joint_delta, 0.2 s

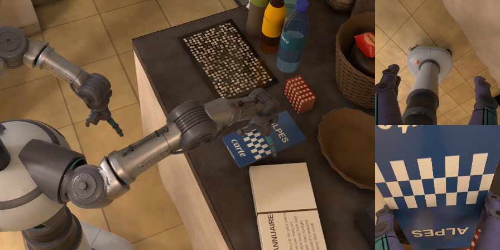R joints 116 37 -6 51 -13 -51 -77, 396 -460 53, 13 -11 -99, 67 74 0, 83, tips 0 -55 92, 8 54 93, -8 54 94. L joints 101 1 69 97 99 68 3, 272 -46 39, 0 0 -100, 0 -100 0, 83, tips 0 50 96, 8 -49 97, -8 -49 97. Torso joints 219. Camera -326 -540 1158, 51 21 -83, 38 -92 0

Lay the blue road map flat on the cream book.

R554539490555466525414499t500516506i500486505m500487505
